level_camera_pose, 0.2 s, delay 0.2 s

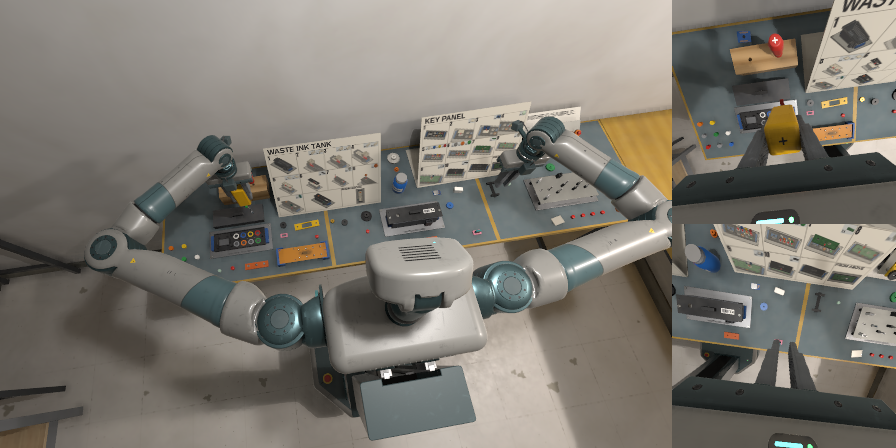R 547 1001 560, 0 100 0, 99 0 16, 17. L -321 1013 517, 1 100 1, 98 -1 17, 42. Base. Camera 1265, -1 92 38, 100 1 0
R637750390500600500599500516017 L420753379501600501598499517042 B500500500

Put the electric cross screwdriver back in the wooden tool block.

R637751390 L398754404500600501598500518032
